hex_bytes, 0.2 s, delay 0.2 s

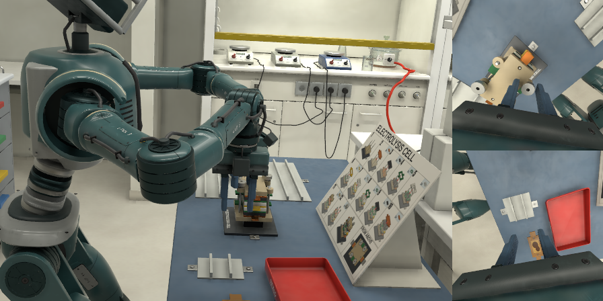R 47 448 1108, 0 100 0, 100 0 3, 42. L 67 494 1377, 0 100 1, -87 0 -50, 34. Base. Camera 619, 2 29 96, 100 -5 0

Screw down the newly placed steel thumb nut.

8008008008008008009EE8008008007FE7FD55DB42800800800
